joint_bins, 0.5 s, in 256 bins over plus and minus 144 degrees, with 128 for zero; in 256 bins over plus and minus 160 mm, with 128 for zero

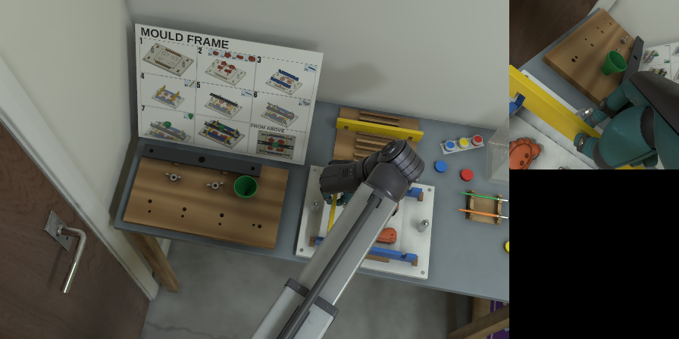R joints 24 84 212 31 -98 -114, 665 -176 75, 1 -5 -100, -1 100 -5, 0, tips 22 39 122, 22 58 122, 5 29 74, -8 27 70, -17 29 63. Torso joints 672. Base. Camera 165 -93 1318, 40 8 -92, 18 -98 -1

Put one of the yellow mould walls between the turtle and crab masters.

128 126 131 128 129 127 0 128 128 128 128 128 128 128 128 128 128 128 128 128 128 128 128 128 128 128
